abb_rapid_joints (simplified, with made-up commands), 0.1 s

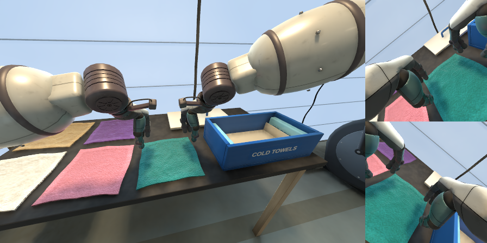R joints -3 137 44 125 76 -50 74, 690 -134 117, 0 -1 -100, 99 17 0, 49, tips 21 24 153, 30 93 154, 6 93 154. L joints 133 44 -83 124 65 -85 71, 689 57 118, 0 0 -100, -99 15 0, 50, tips 21 -23 153, 30 -93 155, 6 -93 154. Torso joints 253. Base. Head -11 29. Camera 275 -18 408, 86 -17 -48, -20 -98 0
T_ROB_R: MoveAbsJ [-2.7,136.7,44.3,125.5,76.4,-49.7,74.1], v10, fine, tool0;
T_ROB_R: g_MoveTo 49.0;
T_ROB_R: Set_thumb [20.7,23.7,152.8];
T_ROB_R: Set_index [30.2,92.9,154.4];
T_ROB_R: Set_middle [6.0,93.2,154.3];
T_ROB_L: MoveAbsJ [133.0,44.2,-82.7,123.8,64.6,-84.9,71.2], v10, fine, tool0;
T_ROB_L: g_MoveTo 49.5;
T_ROB_L: Set_thumb [21.4,-23.3,153.1];
T_ROB_L: Set_index [29.7,-93.2,154.6];
T_ROB_L: Set_middle [6.1,-93.1,154.2];
Set_torso [253.2];
Set_base [0.0,0.0,0.0];
Set_head [-11.5,28.6];

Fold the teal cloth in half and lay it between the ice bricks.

T_ROB_R: MoveAbsJ [-9.1,135.6,46.0,126.3,68.9,-50.6,77.9], v300, fine, tool0;
T_ROB_R: g_MoveTo 49.3;
T_ROB_R: Set_thumb [20.9,23.4,152.8];
T_ROB_R: Set_index [30.1,92.1,154.4];
T_ROB_R: Set_middle [6.0,92.7,154.3];
T_ROB_L: MoveAbsJ [129.8,44.7,-85.0,125.0,60.0,-83.3,73.4], v300, fine, tool0;
T_ROB_L: g_MoveTo 50.0;
T_ROB_L: Set_thumb [21.5,-23.5,153.3];
T_ROB_L: Set_index [29.7,-92.8,154.6];
T_ROB_L: Set_middle [6.0,-93.8,154.2];
Set_torso [252.4];
Set_base [0.0,-0.1,0.0];
